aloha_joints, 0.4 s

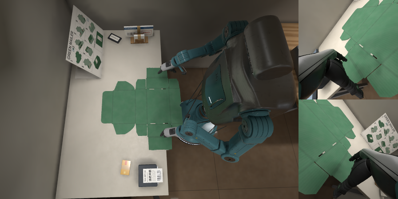R joints -2 21 -19 129 0 -91 24, 353 -218 79, -14 -10 -99, 99 -1 -14, 71, tips 15 -12 123, 16 104 124, 6 44 78. L joints -2 20 -18 129 0 -91 23, 353 220 79, -14 10 -98, -99 -1 14, 71, tips 15 12 123, 15 -105 124, 6 -43 74. Torso joints 383. Base. Camera 520 364 1218, -3 -32 -95, -100 2 3
[-0.037, 0.342, -0.315, 2.247, 0.001, -1.596, 0.400, 0.74, 0.015, 0.012, 0.123, 0.015, -0.105, 0.124, 0.006, -0.043, 0.074, -0.031, 0.363, -0.337, 2.250, 0.004, -1.592, 0.425, 0.74, 0.015, -0.012, 0.123, 0.016, 0.104, 0.124, 0.006, 0.044, 0.078, 0.383, 0.000, 0.000, 0.000]

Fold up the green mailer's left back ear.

[0.045, 0.401, -0.294, 2.158, 0.198, -1.480, 0.251, 0.56, 0.015, -0.001, 0.124, 0.015, -0.092, 0.124, 0.006, -0.043, 0.074, 0.028, 0.396, -0.370, 2.205, 0.148, -1.509, 0.294, 0.74, 0.015, -0.012, 0.123, 0.016, 0.106, 0.124, 0.006, 0.044, 0.075, 0.383, 0.000, 0.000, 0.000]
